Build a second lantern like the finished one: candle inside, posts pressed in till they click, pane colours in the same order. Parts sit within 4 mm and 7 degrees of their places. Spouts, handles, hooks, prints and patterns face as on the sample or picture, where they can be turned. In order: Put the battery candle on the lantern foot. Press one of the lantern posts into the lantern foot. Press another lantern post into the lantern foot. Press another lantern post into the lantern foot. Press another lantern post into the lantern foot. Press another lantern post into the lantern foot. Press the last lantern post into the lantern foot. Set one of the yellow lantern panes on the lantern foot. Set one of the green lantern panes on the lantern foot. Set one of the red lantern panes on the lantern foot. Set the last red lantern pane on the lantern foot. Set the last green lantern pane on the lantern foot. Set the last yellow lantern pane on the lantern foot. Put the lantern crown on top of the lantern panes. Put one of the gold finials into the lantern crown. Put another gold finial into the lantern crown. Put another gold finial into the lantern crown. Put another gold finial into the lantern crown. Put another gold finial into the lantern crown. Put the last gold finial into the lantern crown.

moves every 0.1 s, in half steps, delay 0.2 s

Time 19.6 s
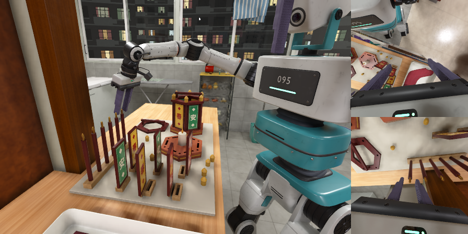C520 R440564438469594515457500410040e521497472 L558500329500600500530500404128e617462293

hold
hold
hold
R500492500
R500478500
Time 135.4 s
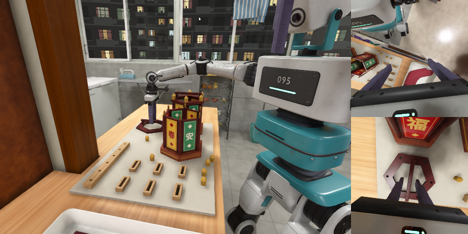C520 R467600500500600500479500402041e540519513 L558500329500600500530500404128e617462293

hold
hold
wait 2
R500496500
R501484498
R499464497
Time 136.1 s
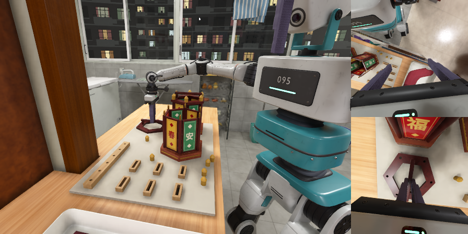C520 R467600500500600500479500402012e541519513 L558500329500600500530500404128e617462293

R498436499
R500410500
R502396501501498498500
R502394501e499464493
R501394498
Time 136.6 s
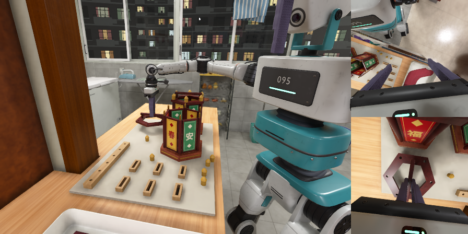C520 R467587500499600500480500402012e542516513 L558500329500600500530500404128e617462293

R500394496
R502396487500498500500
R503398477
R507406461
R509418442
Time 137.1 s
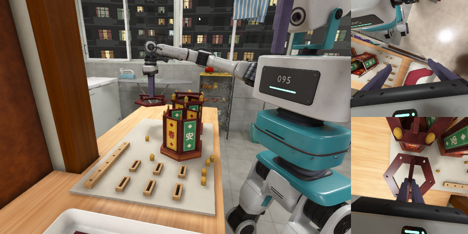C520 R468556498500600500481500402012e540505509 L558500329500600500530500404128e617462293

R511442420e489464472
R513466403
R520486398
R526498396498498499500
R536504402
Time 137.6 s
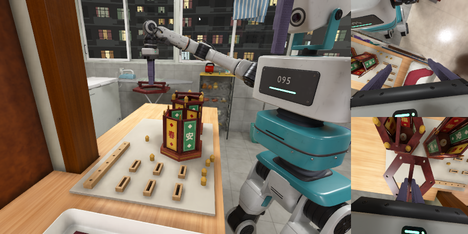C520 R471539478499600501481501402012e537497502 L558500329500600500530500404128e617462293

R546506405
R559504411
R569504421498498499500e505492503
R578504430e509488505
R584504435
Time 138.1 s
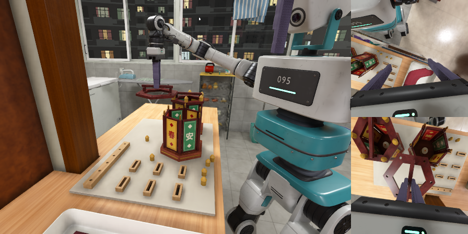C520 R481540455500600501482501402012e536497501 L558500329500600500530500404128e617462293

R586506441
R581510447
R565520457
R545528469
R524528483
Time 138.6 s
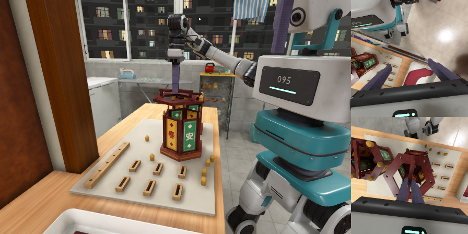C520 R505542436499600501483501401012e537494501 L558500329500600500530500404128e617462293

R509522496498498499500
R500514500
hold
R500502500
hold
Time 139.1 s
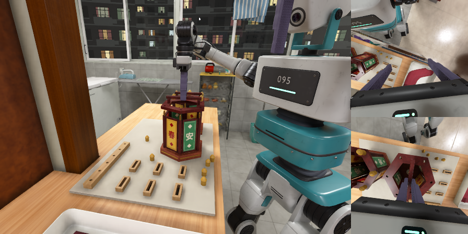C520 R510548433500600500484500401012e537496502 L558500329500600500530500404128e617462293

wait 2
R500502500
R498506499500502500500
R497510501
R500510500
R500512500
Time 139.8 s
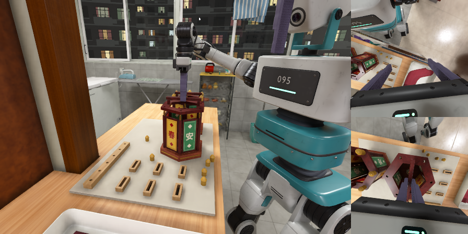C520 R510549433500600500483500401012e537496502 L558500329500600500530500404128e617462293

R500514500
R500516500e502500501
R500518500e502500501
R500516500
R500512500
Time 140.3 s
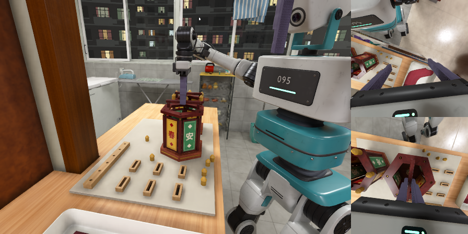C520 R509553433500600500483500401012e537497502 L558500329500600500530500404128e617462293

R500506500
R500502500
hold
hold
R500502500500500500515
hold
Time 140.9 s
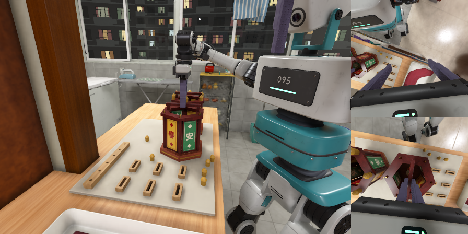C520 R509555433500600500483500401012e537498503 L558500329500600500530500404128e617462293

R500500500
hold
R500492500
R500478500
R501464494500496500500
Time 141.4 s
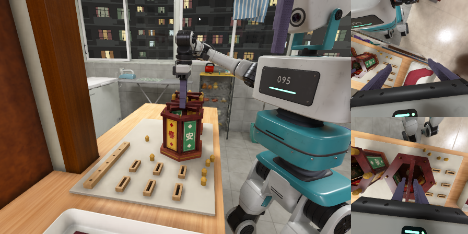C520 R509555433500600500483500401027e537498503 L558500329500600500530500404128e617462293

R505454480500492500500
R512464459500486500517
R519486431500480500500e475470447
R524510413501476498500e469472433
R526524405500476500500
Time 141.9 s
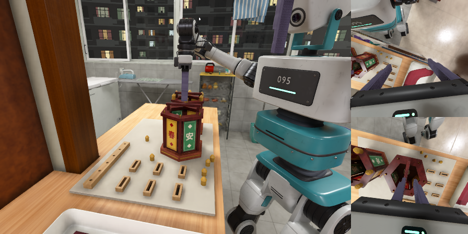C520 R511546427500600500491500400027e535494498 L558500329500600500530500404128e617462293

R526534405500476500500
R526538405500474500500
R525542407498474499500e473500421
R523546411497476501500e477504421
R522554417497476501500e479512422
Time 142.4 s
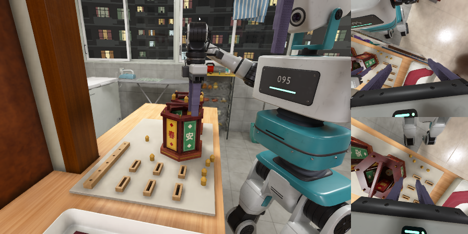C520 R519555399500600501517501401044e525490473 L558500329500600500530500404128e617462293

R521562423498474499500
R518574433498474499500
R516584443497476501500
R511588456499476502500
R506590470500476500500
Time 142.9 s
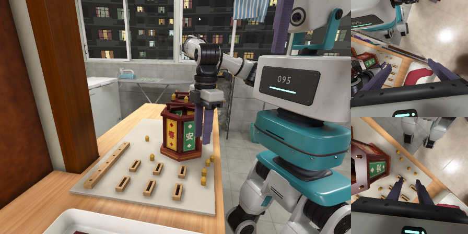C520 R524571381500600501537501407044e520494456 L558500329500600500530500404128e617462293

R504584479498478499500e491540473
R503570490497482501500
R502550496499488502500
R501532498500494500500
R500516500
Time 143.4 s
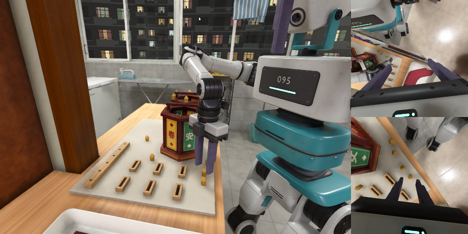C520 R526593374500600500555500416044e517506446 L558500329500600500530500404128e617462293

R500506500
hold
hold
R500512500
R500526500
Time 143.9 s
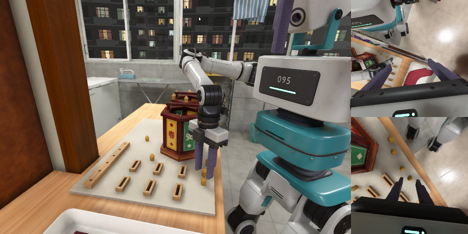C520 R526596374500600500556500417044e517508445 L558500329500600500530500404128e617462293

R502538501
R502542501
R501534498
R500520500
R500510500
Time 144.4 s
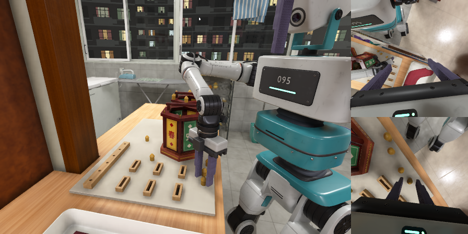C520 R526605374500600501556500417044e516513444 L558500329500600500530500404128e617462293

hold
hold
R500498500500498500460
R500498500500498500460
R500500500500500500460
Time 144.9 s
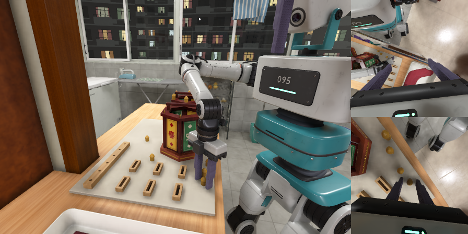C520 R526607374500600500556500417044e516514444 L558500329500600500530500404128e617462293

hold
hold
R500500500500500500472
hold
hold
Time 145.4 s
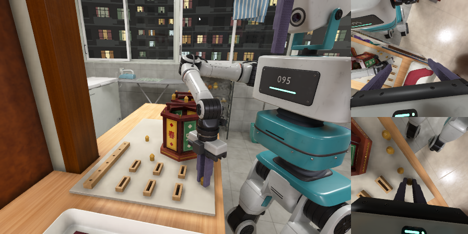C520 R526607374500600501557500418020e516514444 L558500329500600500530500404128e617462293

R500498500
R500484500
R500466500
R497438505
R493416514
R487404525500500500500e508448538
R485406535e510448547
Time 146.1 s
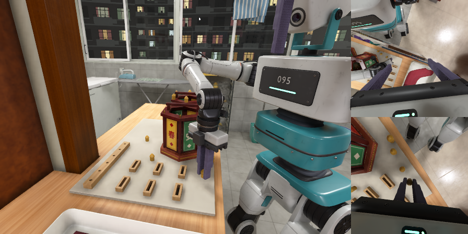C520 R525594375500600500557500418020e517508447 L558500329500600500530500404128e617462293

R477410545e511456557
R473416553e514462561
R469420561
R466426566
R463432569
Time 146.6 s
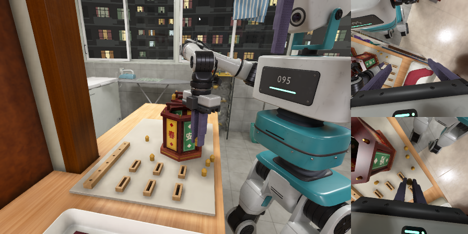C520 R519570388500600500557500418020e520496463 L558500329500600500530500404128e617462293

R462436570
R465440570
R466450563
R471470553
R479490541e512500529
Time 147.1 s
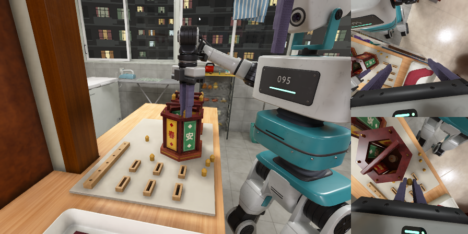C520 R509553407500600500557500418020e525494480 L558500329500600500530500404128e617462293

R488506523e507500517
R496516507
R498514499
R498508499
hold
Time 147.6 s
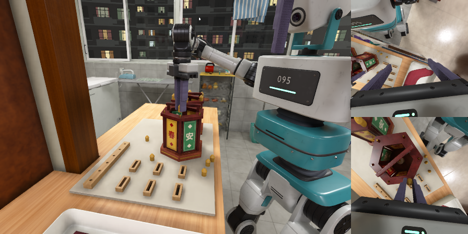C520 R506554412500600500557500418020e526494484 L558500329500600500530500404128e617462293

hold
hold
R500510500
R501522498
R501524498
R500520500
